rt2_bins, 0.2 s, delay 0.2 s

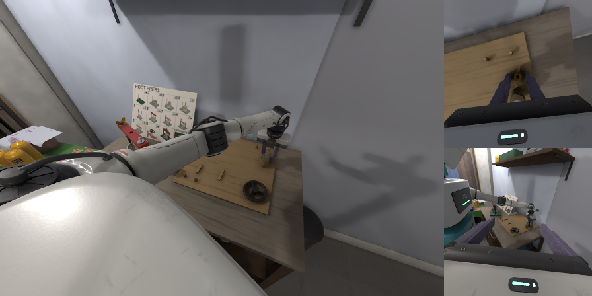R 376 -294 410, 22 96 -19, 97 -23 -6, 128. L 678 250 23, 16 5 -99, 28 -96 0, 40. Base. Head 43 41. Camera 131 57 551, 55 51 -66, 68 -73 0

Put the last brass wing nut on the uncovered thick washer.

0 128 128 128 128 128 128 0 128 128 128 128 128 128 251 128 128 128 128 128
